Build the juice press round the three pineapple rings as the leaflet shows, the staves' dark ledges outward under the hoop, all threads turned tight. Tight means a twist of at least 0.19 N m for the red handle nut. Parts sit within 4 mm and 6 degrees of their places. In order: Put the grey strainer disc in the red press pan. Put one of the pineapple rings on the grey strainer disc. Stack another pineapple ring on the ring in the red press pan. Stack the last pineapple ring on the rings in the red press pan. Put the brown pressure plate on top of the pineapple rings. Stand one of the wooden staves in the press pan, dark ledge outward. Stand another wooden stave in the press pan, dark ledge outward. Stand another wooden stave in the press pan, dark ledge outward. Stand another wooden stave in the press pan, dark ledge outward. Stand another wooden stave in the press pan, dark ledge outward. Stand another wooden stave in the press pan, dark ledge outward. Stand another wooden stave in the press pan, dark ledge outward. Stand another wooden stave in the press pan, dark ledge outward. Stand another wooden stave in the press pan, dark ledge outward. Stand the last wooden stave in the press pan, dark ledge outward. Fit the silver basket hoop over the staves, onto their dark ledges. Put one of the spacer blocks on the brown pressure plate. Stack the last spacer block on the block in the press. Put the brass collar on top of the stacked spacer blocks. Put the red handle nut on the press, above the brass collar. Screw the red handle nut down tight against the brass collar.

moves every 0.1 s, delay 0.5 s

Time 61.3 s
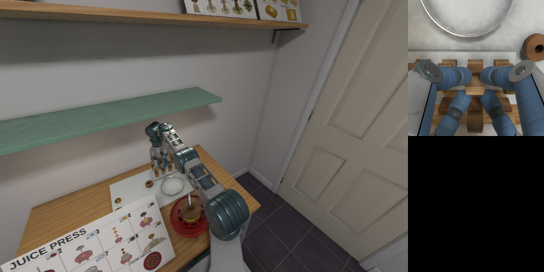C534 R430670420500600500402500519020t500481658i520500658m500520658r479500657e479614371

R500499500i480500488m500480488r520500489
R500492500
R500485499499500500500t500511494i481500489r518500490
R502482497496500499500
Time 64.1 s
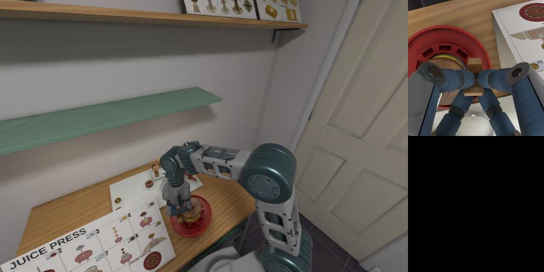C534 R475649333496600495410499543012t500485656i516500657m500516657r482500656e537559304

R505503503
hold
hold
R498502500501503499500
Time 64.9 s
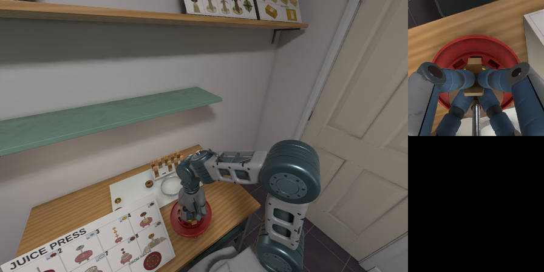C534 R487655335500600500411500546012t500485656i516500657m500516657r482500656e543556303

R500506500
R500507500
R500508500
R500509500
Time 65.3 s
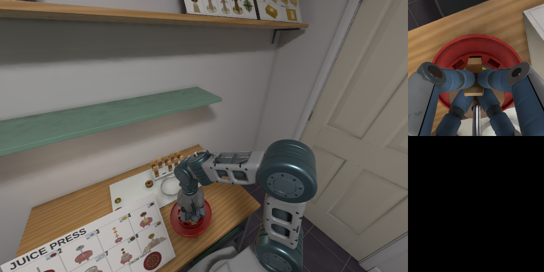C534 R486657336501600501414500550012t500485656i516500657m500516657r482500656e541556305

R500508500
R500505500
hold
hold
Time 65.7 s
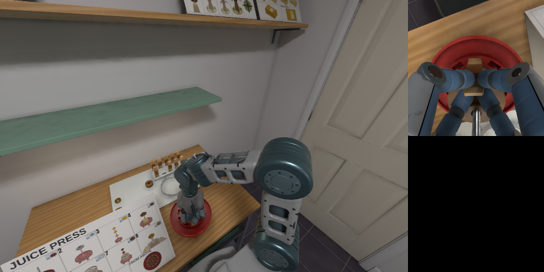C534 R486660335501600501414500550012t500485656i516500657m500516657r482500656e540557306

hold
R500500500t500505498i490500495m499490495r509500496
Rt500501500i499500500m500501500r499500500
Rt500498500i502500500m500502500r498500500
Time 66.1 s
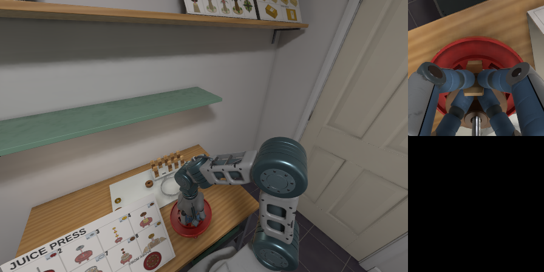C534 R487662335501600501414501550012t500485656i516500657m500516657r482500656e539557306

Rt500496500i504500500m500504500r496500500
Rt500492500i509500500m500508500r493500500
Rt500491500m500508500r491500500
Rr495500500
Rt500498500r499500500
R500496500t500500501r501500501
R501488501
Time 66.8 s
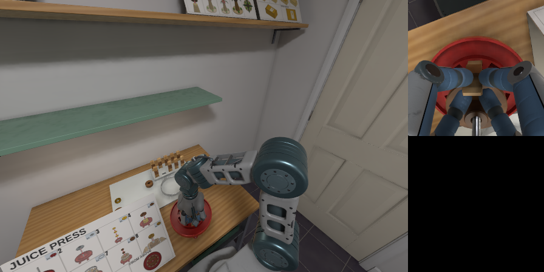C534 R487662335501600501414500550023t500479657i521500657m500521657r477500657e539557306

R500482501
R498480500
R492480497
R484479495500500498500
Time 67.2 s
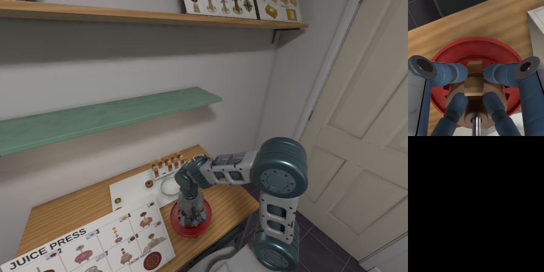C534 R487661335501600501414500550034t500474657i526500657m500526657r473500657e539557306

R477481496499499497500
R473484501499497497500
R473489510498496498500
R476495519497495499500
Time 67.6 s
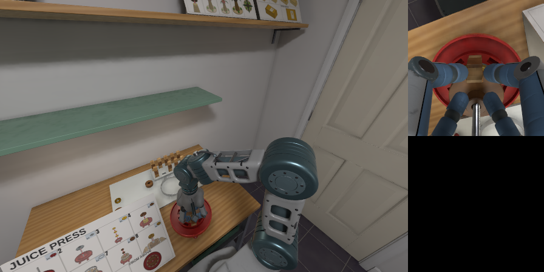C534 R486654335501600501414500550034t500474658i526500657m500526657r473500658e542556305

R478502531496494499500
R479508544495493498500
R480514554495494498500
R482518560495495499500e463522542
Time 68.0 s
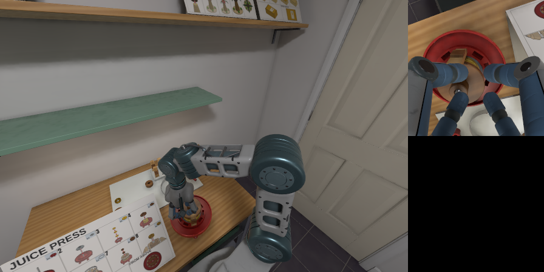C534 R475646336505600500412504547034t500474658i526500657m500526657r473500658e535557310

R483520561495495500500e467527545
R484522561495495500500
R483524561496496500500
R482525561496496500500
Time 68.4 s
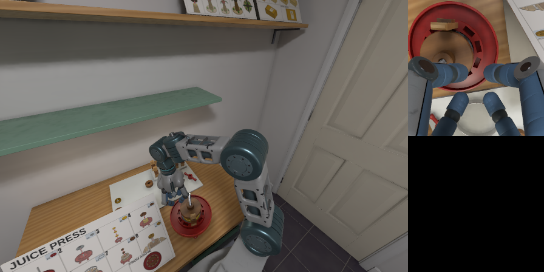C534 R466648350508600494408510539034t500474658i526500657m500526657r473500658e524560319

R483521558496496500500
R485514553497497500500
R486506547500497501500
R486498542502497502500
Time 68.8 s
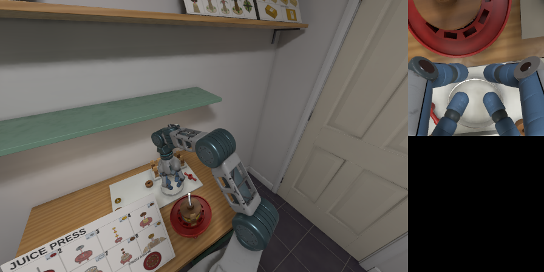C534 R458658379510598485406514530034t500474658i526500657m500526657r473500658e504574344

R486493540503498502500
R483491541505497503500
R479491544509497505500
R481494536512497506500
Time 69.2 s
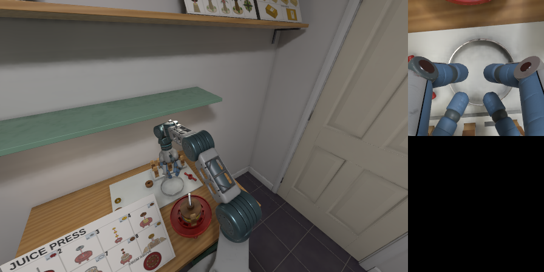C534 R451664402511597480404516524034t500474658i526500657m500526657r473500658e490587362

R487500522513498506500
R494502511511499505500e519534508
hold
R496501500
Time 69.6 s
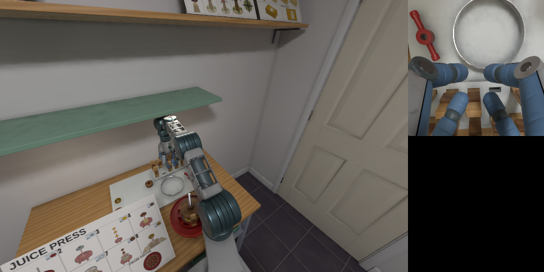C534 R444662419507599486403510521034t500474658i526500657m500526657r473500658e479594369

hold
R501500500500500501500
R500500500
hold
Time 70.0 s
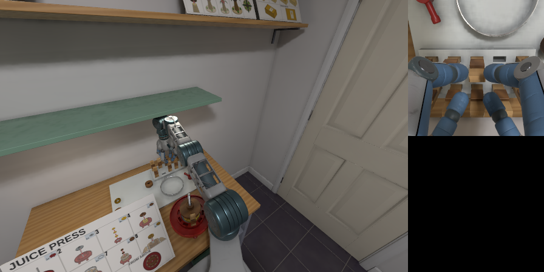C534 R440662426501600500402501520034t500474658i526500657m500526657r473500658e483606372

R500503500
R501510501
R501516501
R501518500
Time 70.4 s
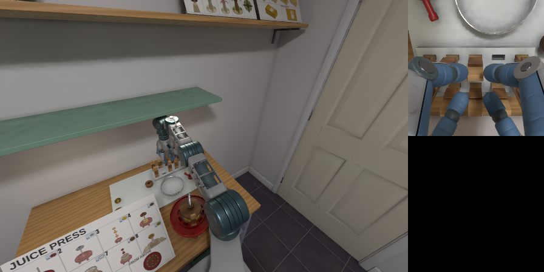C534 R440662426500600500402500519034t500474658i526500657m500526657r473500658e484606372

R501514500t500506500i495500500m500496500r505500500
R500507500
Rt500506500i495500500m500496500r505500500
Rt500506500i495500500m500496500r505500500
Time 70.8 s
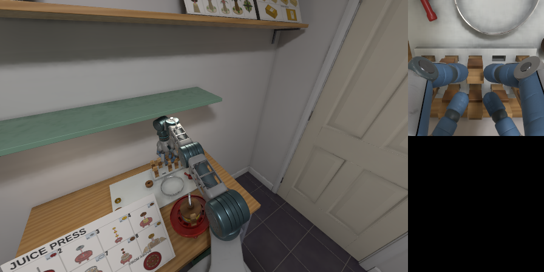C534 R440666426500600500402500519034t500474658i526500657m500526657r473500658e484610373

Rt500506500i495500500m500496500r505500500
Rt500506500i495500500m500496500r505500500
Rt500500499i495500500m500496500r500500499
Rt500504498i497500499m500497499r505500498
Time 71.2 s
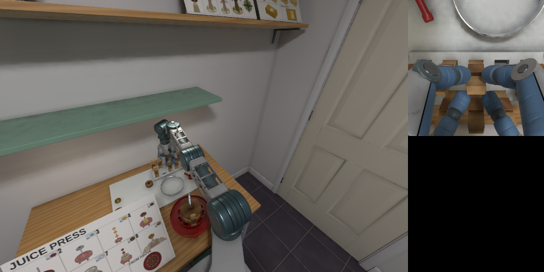C534 R440670426500600500402500519025t500480658i522500657m500523657r478500658e485613373

Rt500509495i489500494m500489494r514500493
Rt500514493i482500489m500482490r521500489
R500496500t500515492i480500488m500480488r523500487
R500489500m500481489r522500488
R501484500499499502500i482500490
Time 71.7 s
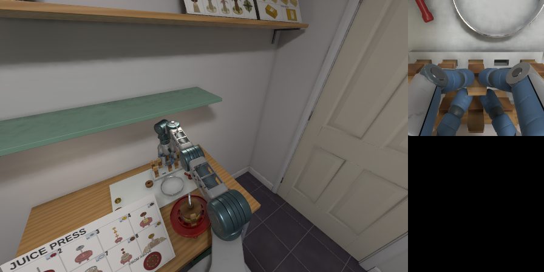C534 R440670426500600500402500519018t500483658i517500658m500520658r480500658e485613373

R503485499496497505500
R506487496494496508500
R512493487495495512500e524456492
R520499479497494515500
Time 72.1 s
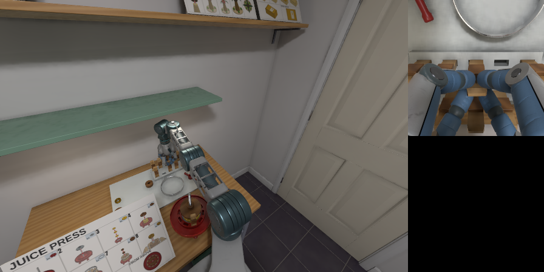C534 R440668426500600500402500519013t500486657i515500657m500518656r482500657e485611373

R530498472499494513500e553471480
R535492465502494509500e552463465
R537489458504494503500
R543488453504495498500
